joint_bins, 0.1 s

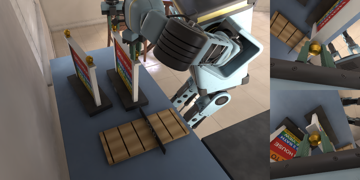R joints 139 30 -103 103 -65 85 -23, 451 -113 317, 0 2 -100, -100 -3 0, 28. L joints 143 40 -101 124 116 -86 41, 358 150 316, -1 1 -100, -63 -78 0, 28. Torso joints 457. Base. Camera 407 818 761, -5 -71 -70, -100 7 0

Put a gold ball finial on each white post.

128 129 128 129 128 128 128 0 128 128 128 128 128 128 128 0 128 128 128 128
